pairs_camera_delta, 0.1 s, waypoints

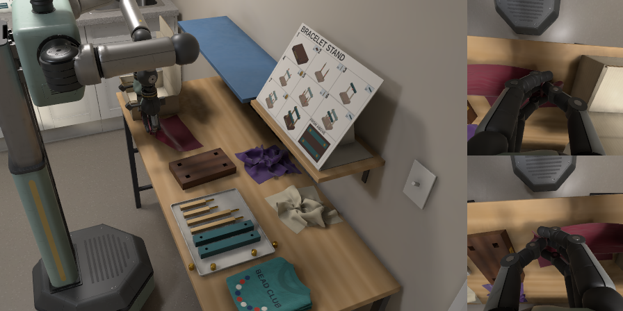R -322 -110 1736, -2 79 61, -41 -56 72, 0, tips 0 -7 145, 23 -3 143, 0 9 148, -23 -2 145. L -383 -205 1858, -3 79 62, -38 -58 72, 0, tips 0 4 145, 23 3 143, 0 -13 149, -23 1 145. Base. Camera 1113, 3 -79 -61

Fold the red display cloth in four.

R: position x=+3 y=-9 z=-8 rotation rx=-0.4 ry=+0.2 rz=+0.6 thumb thumb_x=+0 thumb_y=+16 thumb_z=-9 index index_x=+0 index_y=+0 index_z=+0 middle middle_x=+0 middle_y=-13 middle_z=-5 ring ring_x=+0 ring_y=-4 ring_z=-1 | L: position x=+3 y=-10 z=-9 rotation rx=+0.2 ry=+0.5 rz=+0.1 thumb thumb_x=+0 thumb_y=-15 thumb_z=-8 index index_x=+0 index_y=+0 index_z=+0 middle middle_x=+0 middle_y=+16 middle_z=-6 ring ring_x=+0 ring_y=+4 ring_z=-1 | base forward=+0 left=+0 turn_left=+0.0
